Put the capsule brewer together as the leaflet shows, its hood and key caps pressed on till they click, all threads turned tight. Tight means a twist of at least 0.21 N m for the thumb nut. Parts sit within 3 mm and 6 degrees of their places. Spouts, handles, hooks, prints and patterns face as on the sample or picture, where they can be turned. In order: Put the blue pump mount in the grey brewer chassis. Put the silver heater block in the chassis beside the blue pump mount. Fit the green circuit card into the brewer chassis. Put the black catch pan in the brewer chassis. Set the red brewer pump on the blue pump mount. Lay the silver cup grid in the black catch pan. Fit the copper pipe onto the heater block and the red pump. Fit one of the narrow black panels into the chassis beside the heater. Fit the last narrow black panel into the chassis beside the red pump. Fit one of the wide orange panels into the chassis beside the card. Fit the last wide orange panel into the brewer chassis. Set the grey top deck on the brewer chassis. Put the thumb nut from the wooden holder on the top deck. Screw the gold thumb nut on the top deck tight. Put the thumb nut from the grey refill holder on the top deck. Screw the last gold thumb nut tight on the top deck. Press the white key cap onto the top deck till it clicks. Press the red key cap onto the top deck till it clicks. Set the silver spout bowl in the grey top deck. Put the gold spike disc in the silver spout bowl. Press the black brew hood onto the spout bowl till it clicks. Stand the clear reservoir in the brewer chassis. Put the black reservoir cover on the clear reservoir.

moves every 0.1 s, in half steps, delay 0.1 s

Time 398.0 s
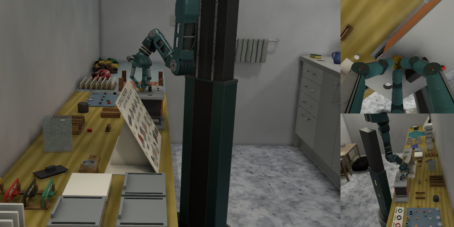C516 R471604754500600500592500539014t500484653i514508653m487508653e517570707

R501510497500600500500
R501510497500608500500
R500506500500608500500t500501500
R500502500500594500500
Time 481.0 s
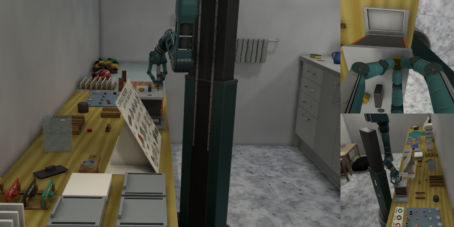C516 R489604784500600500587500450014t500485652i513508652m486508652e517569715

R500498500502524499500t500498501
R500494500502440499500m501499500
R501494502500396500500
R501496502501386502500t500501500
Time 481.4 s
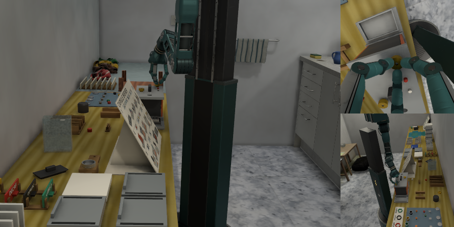C516 R489604784501600499576499435015t500484653i514508653m487508652e518569713

R499504503501384502500
R499512503501400502500
R499512503500480500500
R500514500500566500500
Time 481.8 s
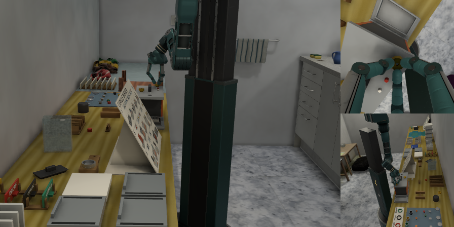C516 R489604784500600500599500510014t500485653i514508652m487508652e517567724

R500514500500608500500
R500512500499618498500t500499500
R500510500499618498500
R500506500502604499500
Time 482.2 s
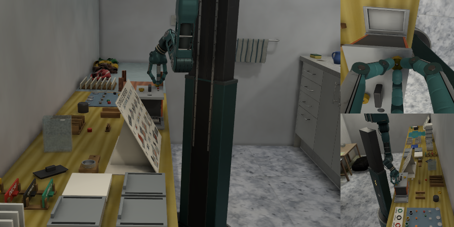C516 R489604784500600499587500451014t500486652i513508652m487508652e517568715

R498500501502524499500
R500494500502438499500t500498501
R501492502501396502500
R501496504501386502500
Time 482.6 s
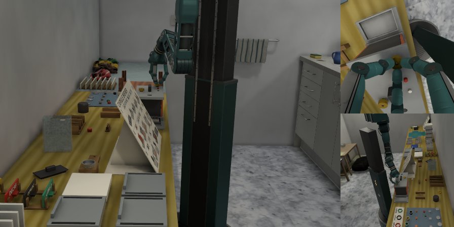C516 R489604784501600499576499435014t500485652i514508653m487507652e518569713

R499504504503384501500t500501500
R499512503501400502500m499500500
R500514500500480500500
R501514502499566498500
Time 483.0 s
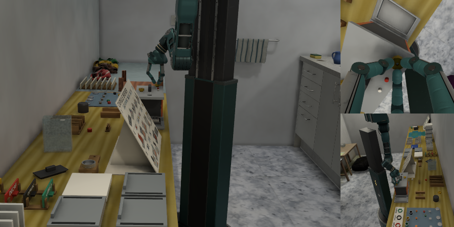C516 R489604784500600500599500511014t500485653i514508653m488507651e517567724

R501514502499610498500m499501502
R500514500500618500500t500499500
R499510498502618499500t500498501
R498508501502610499500i499500500m496502503
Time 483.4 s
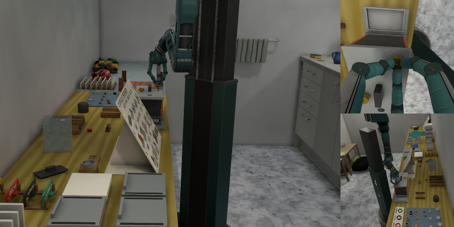C516 R490604784500600499587500450011t500486652i514508652m489506650e517568715

R499506503502572499500m495503504
R499506503502530499500t500498501m494503504
Rm494504504
Rt500498501m493504504
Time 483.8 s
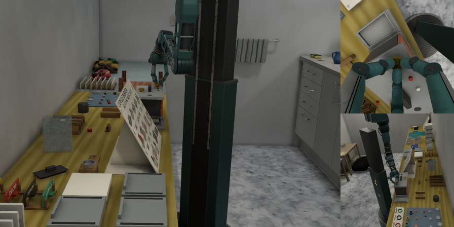C516 R489604784500600499551500414011t500485652i513508652m490506651e518569710

R498506501502494499500
R498500501500454500500m492504504
R498494501500412500500m492505504
R501494502500390500500t500501500m492505504
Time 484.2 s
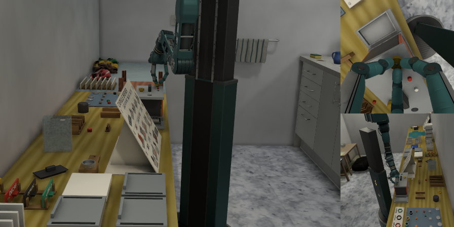C516 R489604784500600499562499421013t500484653i513507652m489507652e518569711

R501498502503384501500t500501499m498501500
R501506502501384502500m503498498
R501512502501400502500m505497497
R498512501500480500500
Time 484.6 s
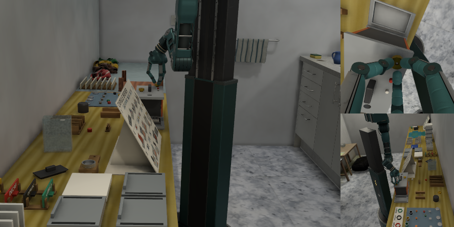C516 R489604784501600500600499493016t500485652i513507652m483510654e517567721

R497514499500566500500i502501501
R497514497498608501500i504502502
R499512496498618501500
R497510497499620498500t500499501i505503503
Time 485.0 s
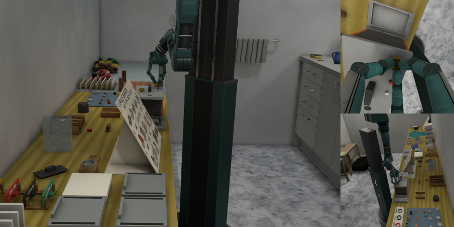C516 R490604784500600500595500470012t500485652i510506650m486508652e517568718

R497506499500604500500m501499500
R500498500503524501500i506503504
R502494499502438499500t500499501
R503494501502396499500i506503503
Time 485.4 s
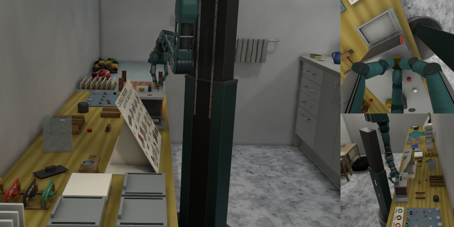C516 R489604784500600499564500423013t500485653i512507651m487508652e518569711

R501498502501386502500
R501506502501384502500i499499499m499500500
R499512503500400500500i497498498
R499512503500480500500t500500499
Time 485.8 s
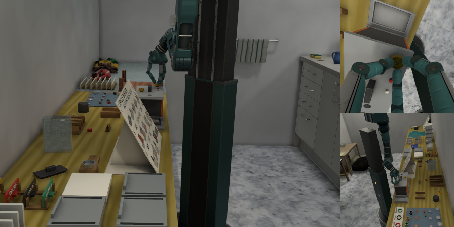C516 R489604784500600500600500493016t500484653i517510654m487507652e517567721

R500512500500566500500
R502512499500608500500t500499500
R499512498499618498500i499499500m501499501
R498510501499620498500
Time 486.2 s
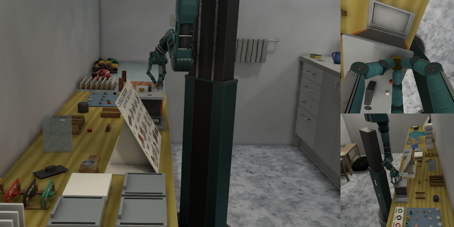C516 R490605784500600500596500470014t500485651i514508652m487508652e517568718

R499504503502604499500t500498502
R499498503502524499500i498499500
R501494502502438499500m500500501
R501494502500396500500
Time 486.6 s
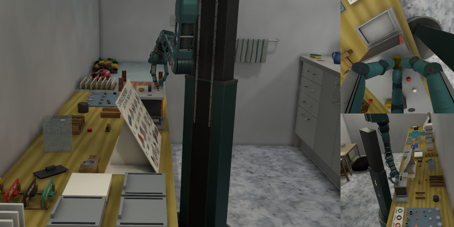C516 R489604784500600499564499423013t500485652i513508653m487507652e518569711

R499496503501386502500i499500500
R499504503501384502500t500500499i501500500m500500499
R501512502501400502500t500501499
R500514500501480502500
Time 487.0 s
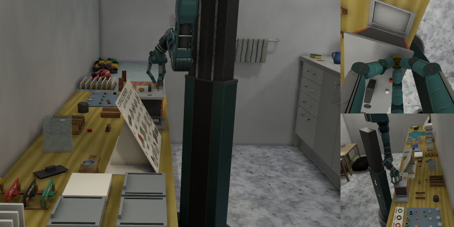C516 R489604784501600500600499493013t500484653i512507652m487507653e517567721

R498514501500566500500
R497514499499608498500i504502502
R497514497499618498500i505503503
R497510499500618500500t500499501
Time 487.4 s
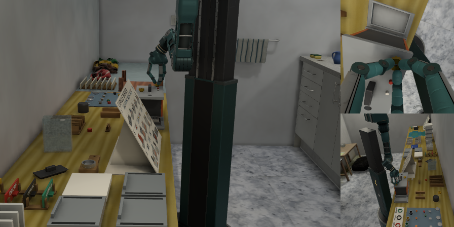C516 R490604784500600500595500470012t500485652i510506650m486508652e517568718

R499506498500602500500i505503504
R500500500500524500500i506503504m501499501
R500494500500440500500t500498501i506504504
R502494499503396501500t500499500i506504503
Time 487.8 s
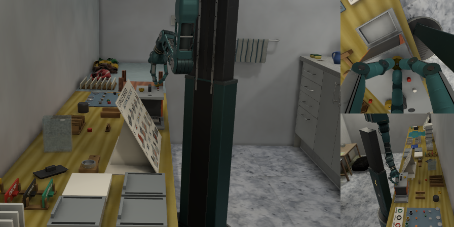C516 R489604784500600499564499423013t500485652i511507652m486508652e517569712

R503498501503386501500i505503502
R501506504501384502500t500501500i499499499m500500499
R499512503500400500500i497498498
R499512503500480500500
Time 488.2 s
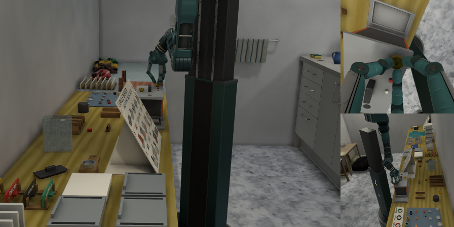C516 R490604784500600500600500493017t500484653i517510654m487507653e517567721

R500514500500566500500t500499500
R502514499500608500500i498499499
R500512500499618498500
R498510501499620498500t500498501m500500501
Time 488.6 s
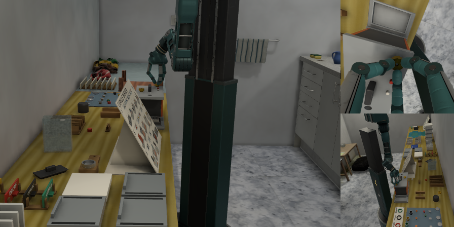C516 R489605784500600500596500470014t500486652i514508652m487508652e517568718

R499506503502612499500
R501506502503572501500t500497502
hold
Ri499499501
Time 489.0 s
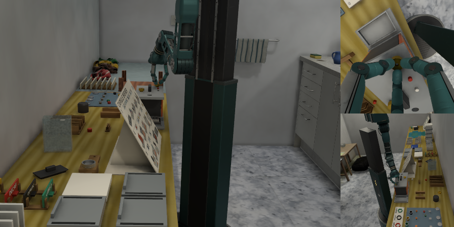C516 R489604784500600499552500415013t500486652i513508652m487508652e518569710

Rm500500501
R499506503501496497500t500494502i502501501m497502501
R498500501499460498500t500487501i509505500m492505500
R500494500500420500500t500483500i513507500m487507500
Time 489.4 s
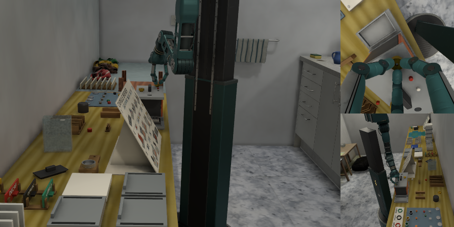C516 R489604784500600500552500415014t500484653i513507652m487508653e518569710

R501492504501402502500m491505500
R501496504503398501500t500498499i505503500m496502500
R501498502502396499500t500504500i501500500
R500500500500402500500i499499500
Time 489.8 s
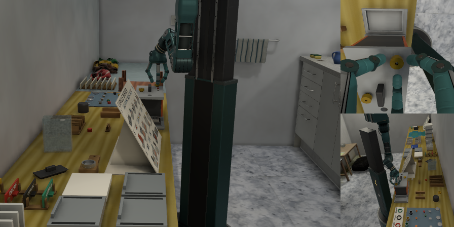C516 R489604784500600500593500464041t500469653i524514652m476514653e517568717

R498508501498440501500
R498516501498478501500
R500518500
R502516499t500504500i498499500m503498500
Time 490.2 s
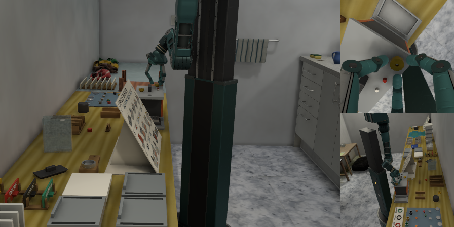C516 R489605784500600500599500511038t500473653i523513652m476514653e517567724

R502510499t500506500i496498500m505497500
Rt500506500i496498500
Rt500506500i496498500m505497500
Rt500501500i496497500m505497500
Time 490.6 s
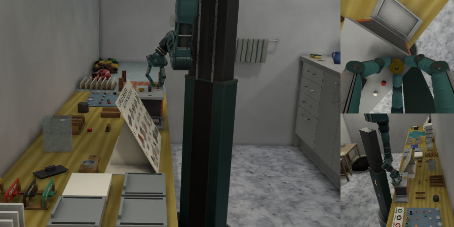C516 R489607784500600500599500511029t500478653i520512652m480512653e517567723

Rt500500499i496497500m505497500
Ri496497500m500500499
Rt500509496i493496496m509495495
Rt500521491i479488487m522487486
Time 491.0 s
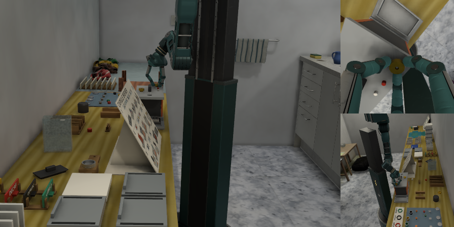C516 R489607784500600500599500511025t500478653i517510653m482510653e517567723

Rt500525488i474485482m528484482
R500500500500506500500
R500500500502532499500t500525486i472483479m530482479
R500500500502558499500t500528484i469482476m532481476
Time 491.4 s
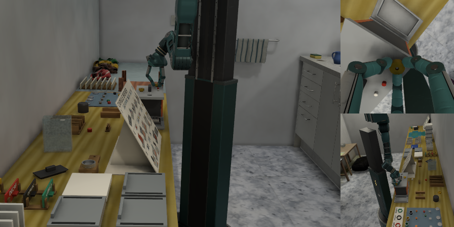C516 R489608784500600500600500509021t500481652i516509652m484509652e517567723

R500498500501572502500t500525487i472484480m529483480
R500498500501574502500t500528484i469482476m532481476
R500500500502574499500t500530482i466480473m535479472
R500500500502570499500
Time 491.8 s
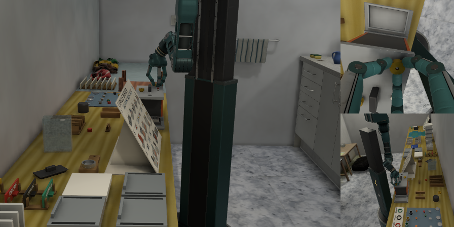C516 R489608784500600500593500462020t500482652i516509652m484509652e518569715

R500498500500546500500
hold
hold
hold
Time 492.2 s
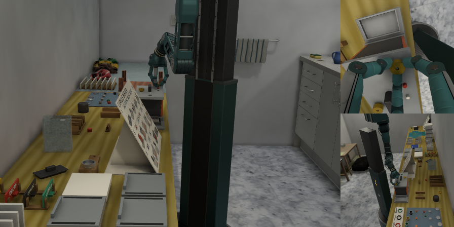C516 R489608784500600500576500435020t500482652i516509652m484509652e518569711

Rt500516493i481489489m520488489
Rt500501500i499500500m501500500
Rt500499500i501500500m499500500
Rt500499500i501501500m499501500
Rt500499499i501501499m499500499
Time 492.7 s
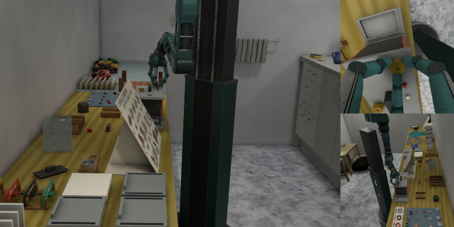C516 R489607784500600500576500434024t500480653i518510653m482510653e518569711

R500500500500502500500t500498499i501501499m499501499
Rt500494499i505503499m496502499
Ri504502500m495503500
Rt500496501i503502501m497502501
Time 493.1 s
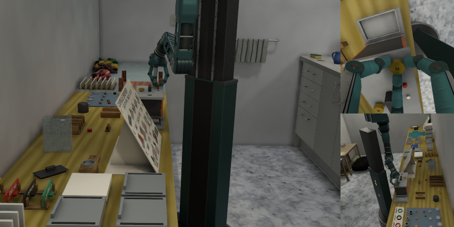C516 R489607784500600500575500434029t500477652i520511652m480511652e518569711

Rt500499501
R502502499500476500500
R502502499500432500500
R500500500500400500500
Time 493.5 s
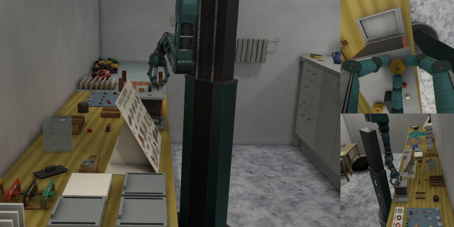C516 R489608784500600500579500439037t500473653i523513652m477513653e518569712

R501500502500388500500
R501498502500412500500t500506500i496497500m505497500
R499498503498458501500
R500500500498490501500t500506500i495497500m505497500
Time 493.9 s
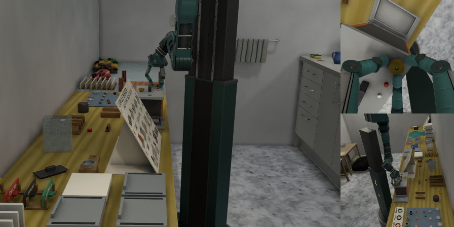C516 R489607784500600501600500506035t500475653i522513653m478513653e517567722

Rt500506500i495497500m506497500
Rt500501500i495497500m501499499
Rt500502499i499499500m503498499
R500502500500500500500t500513494i485491492m516491491
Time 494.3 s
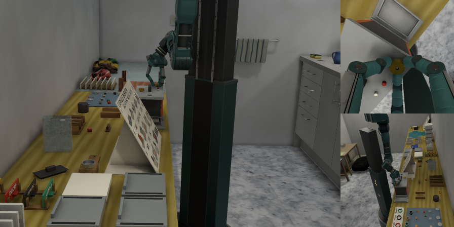C516 R489607784500600500599500510025t500480654i518510653m482511654e517567723

Rt500525487i473484481m530483481
Rt500532481i465480471m537478470
hold
R502498499500516500500t500530481m536479471
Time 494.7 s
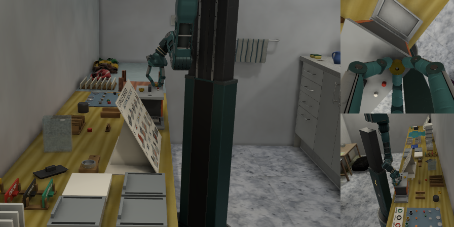C516 R489608784500600500599500510021t500482652i516509652m483510652e517567723

R502498499500546500500
R502498499500566500500
R502498499502574499500
R502498499502576499500
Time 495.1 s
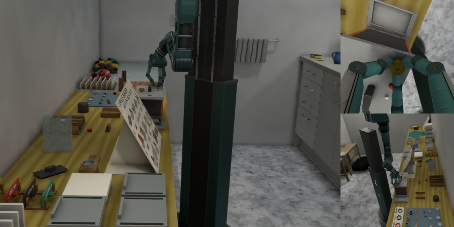C516 R489608784500600500597500476020t500482652i516509652m483510652e517568719

R502498499500576500500
R502498499500562500500
R501498497500532500500
R503498495t500526484
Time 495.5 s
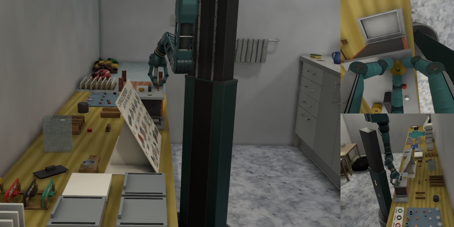C516 R489608785500600500576500435020t500484651i516509652m482511653e518569712

hold
hold
Rt500514493i481489489m521488488
Rt500501500i499500500m501500500
Rt500499500i501500500m499500500
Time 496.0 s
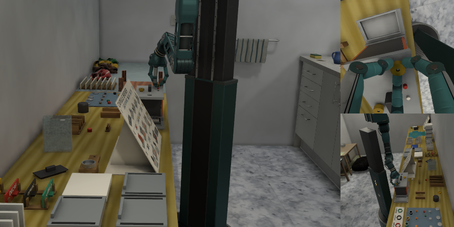C516 R489608785500600500575500434021t500484651i516509652m481511653e518569712

Rt500499500i501501500m499500500
Rt500499499i501501499m499501499
Rt500499499m498501500
Rt500495500i505503500m496502500
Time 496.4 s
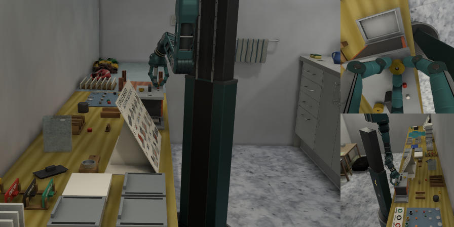C516 R489607784500600500575500434027t500480652i518511652m480512653e518569711

Rt500494500
Rt500494500m498501499
Rt500498500
R500500500500476500500
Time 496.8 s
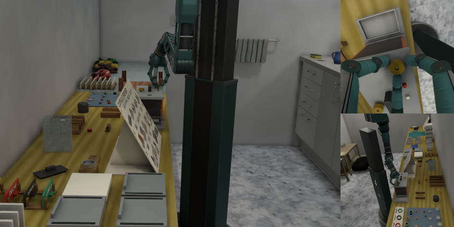C516 R489607784500600500575500434037t500473652i523513652m477513653e518569711

R500500500500432500500
R501500502500400500500
R501500502500390500500
R499500503500414500500t500504500i496498500m504498500
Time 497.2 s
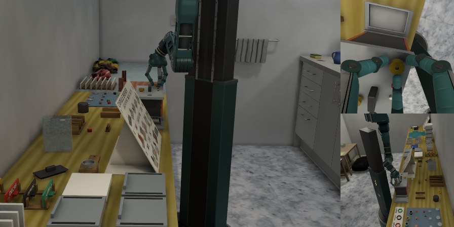C516 R489608784500600500598500481037t500474652i523513652m477514652e518568717

R498500501500456500500
Ri496498500
Rt500504500i496498500m504498500
Ri496498500m504498500
